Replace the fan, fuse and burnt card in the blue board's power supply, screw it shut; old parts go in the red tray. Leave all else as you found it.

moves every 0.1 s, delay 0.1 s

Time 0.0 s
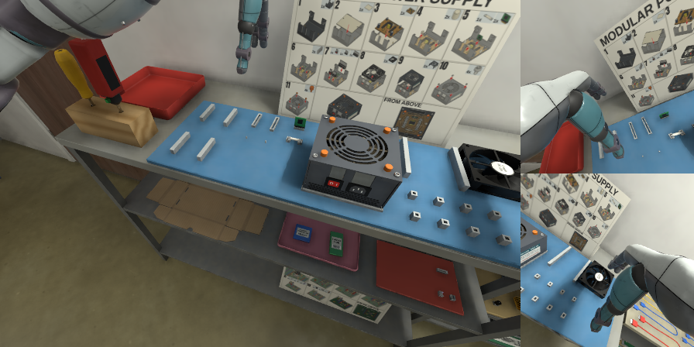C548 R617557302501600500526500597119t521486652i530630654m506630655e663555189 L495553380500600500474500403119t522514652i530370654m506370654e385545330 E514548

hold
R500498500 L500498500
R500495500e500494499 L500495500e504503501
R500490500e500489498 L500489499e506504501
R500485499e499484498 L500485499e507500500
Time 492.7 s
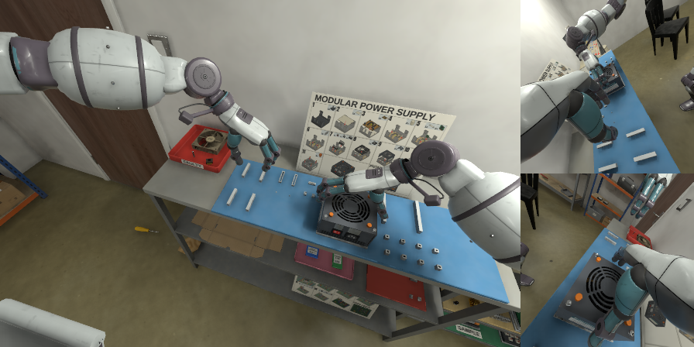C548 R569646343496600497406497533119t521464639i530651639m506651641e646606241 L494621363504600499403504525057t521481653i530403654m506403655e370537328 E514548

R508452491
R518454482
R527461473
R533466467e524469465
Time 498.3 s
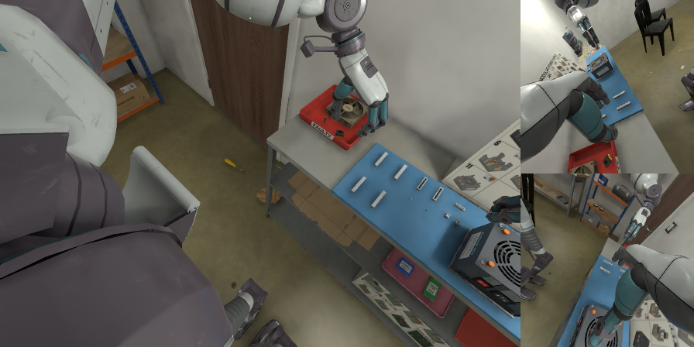C560 R623606265495600500433497575119t521464639i530651639m506651641e633575141 L558617351503600498427504568057t521481653i530403654m506403655e431533381 E543560

B501539496
B501539496
B501540495
B501541495
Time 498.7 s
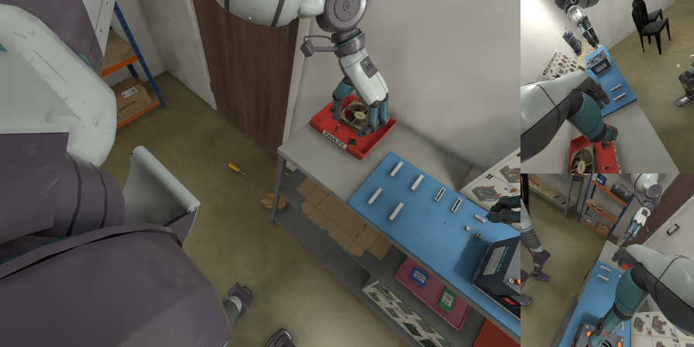C560 R623606265495600500433497575119t521464639i530651639m506651641e633575141 L558617351503600498427504568057t521481653i530403654m506403655e431533381 E543560

B501542495
B501542496
B501542496
B501543496
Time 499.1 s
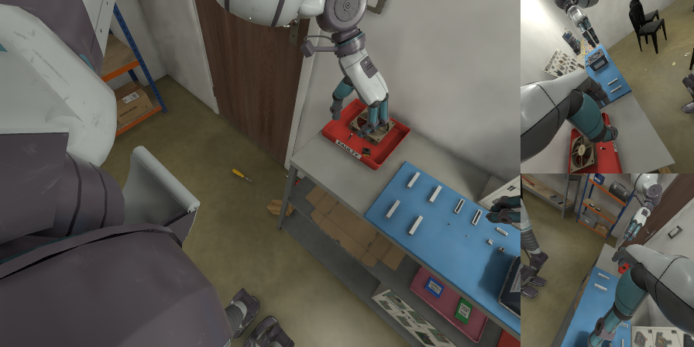C560 R623606265495600500433497575119t521464639i530651639m506651641e635575140 L558617351503600498427504568057t521481653i530403654m506403655e432533379 E543560

B501543495
B501544495
B501544495
B501544495
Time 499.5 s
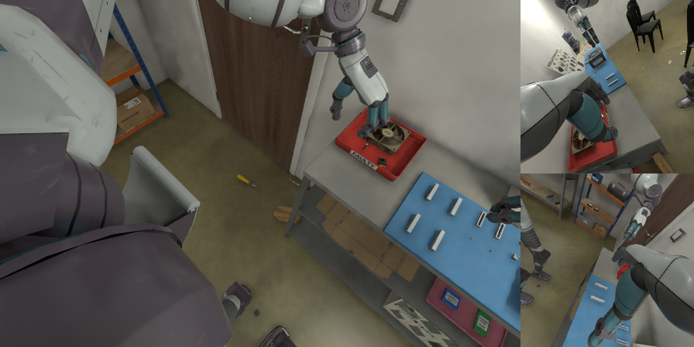C560 R623606265495600500433497575119t521464639i530651639m506651641e633575141 L558617351503600498427504568057t521481653i530403654m506403655e431533381 E543560

B501544495
B501544496
B501544496
B501544495
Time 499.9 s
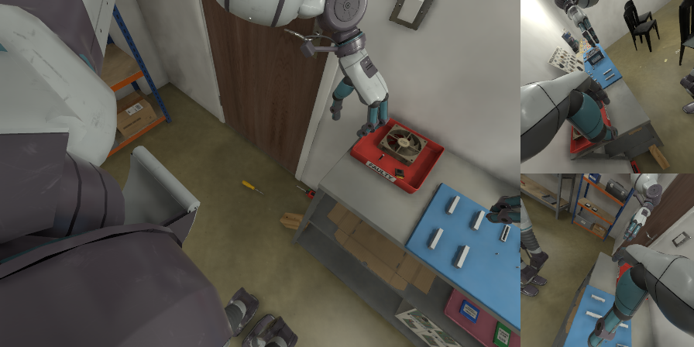C560 R623606265495600500433497575119t521464639i530651639m506651641e633575141 L558617351503600498427504568057t521481653i530403654m506403655e431533381 E543560

B502544495
B502543495
B501543496
B501543495
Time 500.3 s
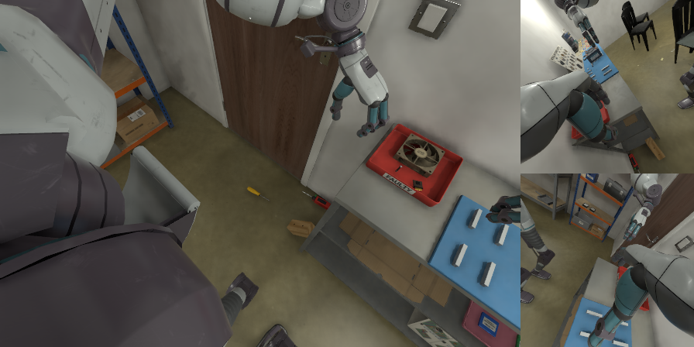C560 R623606265495600499433497575119t521464639i530651639m506651641e633575141 L558617351503600498427504568057t521481653i530403654m506403655e431533381 E543560

B501542495
B501542495
B501541496
B501541496
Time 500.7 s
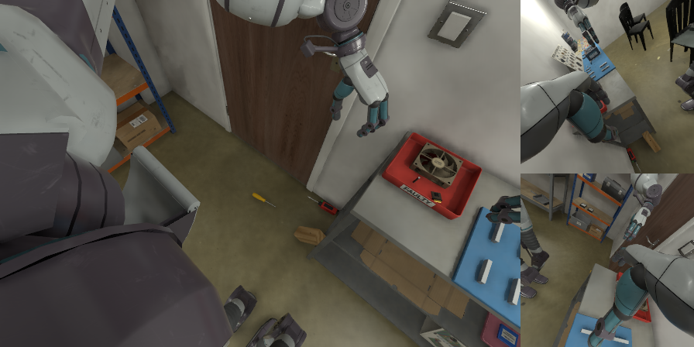C560 R623606265495600500433497575119t521464639i530651639m506651641e635575140 L558617351503600498427504568057t521481653i530403654m506403655e433533379 E543560

B501540496
B501540496
B501539496
B501538496
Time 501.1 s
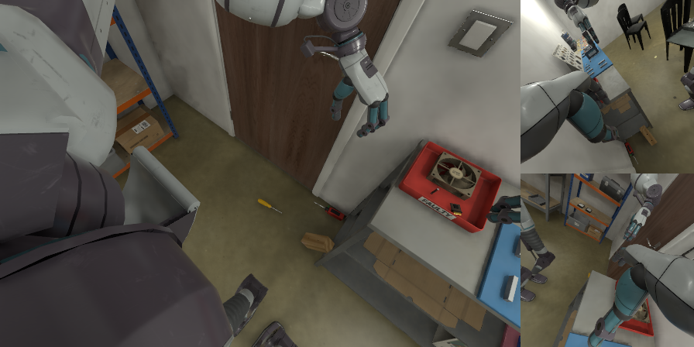C560 R623606265495600499433497575119t521464639i530651639m506651641e635575140 L558617351503600498427504568057t521481653i530403654m506403655e432533379 E543560

B501537496
B501536496
B501535496
B500534496
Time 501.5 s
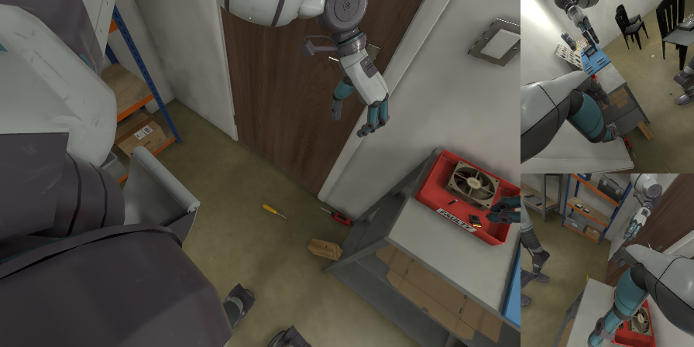C560 R623606265495600499433497575119t521464639i530651639m506651641e634575141 L558617351503600498427504568057t521481653i530403654m506403655e431533380 E543560

B500533496
B501532496
B501531497
B501530497
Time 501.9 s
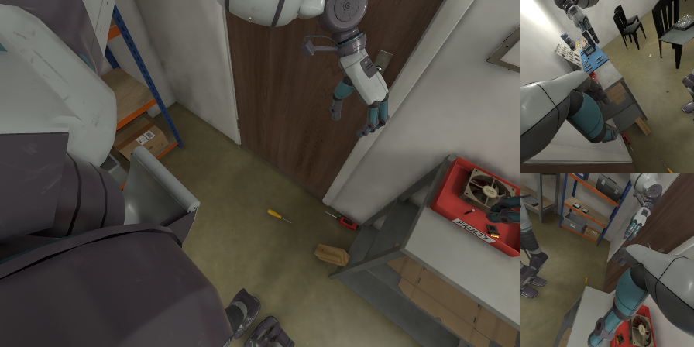C560 R624606265496600500433497575119t521464639i530651639m506651641e634575141 L558617351503600498427504568057t521481653i530403654m506403655e432533380 E543560

B501529497
B501527497
B500526497
B500524497
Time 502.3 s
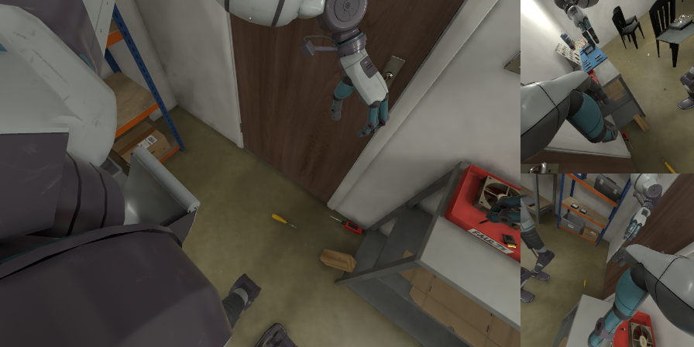C560 R623606265495600499433497575119t521464639i530651639m506651641e635575140 L558617351503600498427504568057t521481653i530403654m506403655e433533379 E543560

B500523497
B501522498
B501520498
B501519498
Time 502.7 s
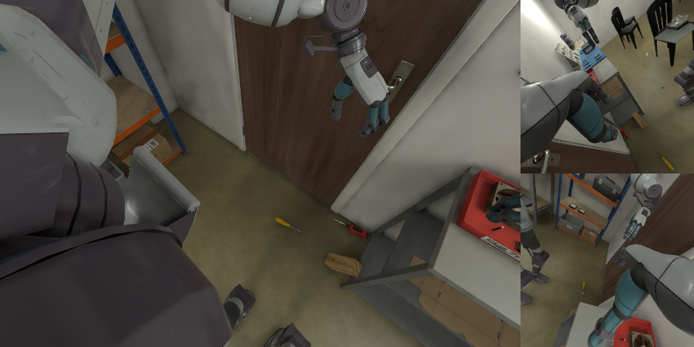C560 R623606265495600500433497575119t521464639i530651639m506651641e634575141 L558617351503600498427504568057t521481653i530403654m506403655e432533380 E543560

B500517498
B500516498
B500514499
B500513499
